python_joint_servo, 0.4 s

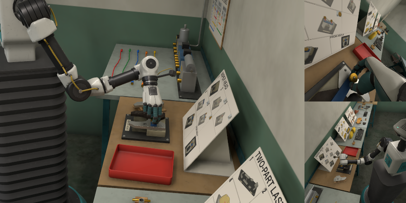R joints 22 9 85 -30 -110 90, 439 -397 80, 1 1 -100, -23 -97 -1, 23, tips 13 26 125, 24 64 126, 7 64 126, -10 40 66, -21 39 60. Torso joints 435. Base. Camera -193 -1529 764, 43 80 -42, 89 -44 9
arm.servo_j([0.377, 0.158, 1.477, -0.516, -1.920, 1.579])
arm.gripper.move(0.023)
arm.move_thumb(0.013, 0.026, 0.125)
arm.move_index(0.024, 0.064, 0.126)
arm.move_middle(0.007, 0.064, 0.126)
arm.move_ring(-0.010, 0.040, 0.066)
arm.move_little(-0.021, 0.039, 0.060)
torso.move(0.435)
base.move(0.000, 0.000, 0.000)

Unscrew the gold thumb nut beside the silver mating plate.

arm.servo_j([0.269, 0.186, 1.632, -0.464, -1.771, 1.292])
arm.gripper.move(0.007)
arm.move_thumb(0.016, 0.041, 0.120)
arm.move_index(0.023, 0.060, 0.123)
arm.move_middle(0.006, 0.062, 0.123)
arm.move_ring(-0.010, 0.040, 0.063)
arm.move_little(-0.021, 0.039, 0.057)
